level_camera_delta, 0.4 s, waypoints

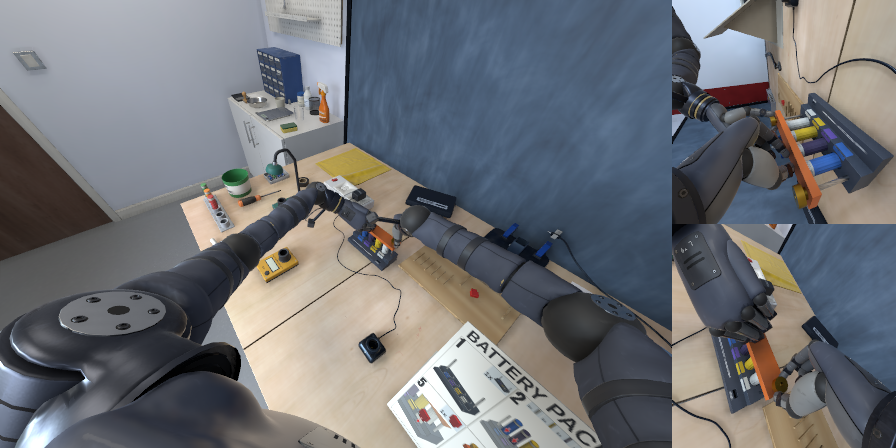R 194 571 486, 1 100 1, 19 -1 98, 9, tips 11 29 124, 16 61 125, 7 45 62, -10 43 56, -22 42 51. L 121 575 563, 68 59 42, -53 1 85, 1, tips 15 -35 124, 16 -58 125, 7 -43 74, -9 -40 66, -22 -39 60. Base. Head 29 46. Camera 687, 0 71 70, 100 0 0

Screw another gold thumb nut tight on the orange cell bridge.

R500503502500521500491t511528489i505476489m500500500r501499500l501499500 L499516500500500503501t500500501i502497501m500500500r500500499l500500499 B500500500
